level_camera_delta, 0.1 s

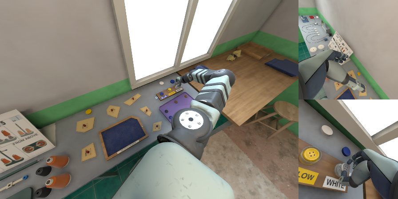R 259 663 643, 0 100 0, -16 0 99, 13, tips 14 20 92, 15 55 93, 6 37 56, -8 35 50. L -399 81 97, 7 56 82, 89 -40 20, 81, tips 13 10 103, 18 -89 104, 3 -89 105, -11 -90 102. Base. Head -50 54. Camera 706, 0 81 59, 100 0 0

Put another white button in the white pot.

R500502500500500500501t500500500i500501500m500500500r500500500 L500500500500500500500 B500500500
